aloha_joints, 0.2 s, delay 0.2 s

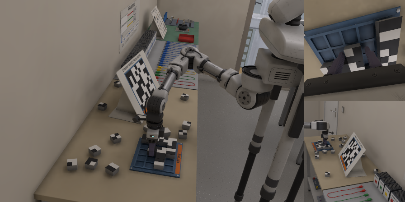R joints 46 100 -104 123 91 -73 76, 627 95 36, -2 0 -100, -1 -100 0, 55. Torso joints 683. Base. Camera 546 1118 818, 9 -88 -47, -99 -14 7
[0.796, 1.738, -1.818, 2.147, 1.596, -1.276, 1.332, 0.50, 0.683, 0.000, 0.000, 0.000]

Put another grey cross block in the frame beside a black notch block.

[0.809, 1.785, -1.764, 2.123, 1.671, -1.301, 1.342, 0.54, 0.683, 0.000, 0.000, 0.000]
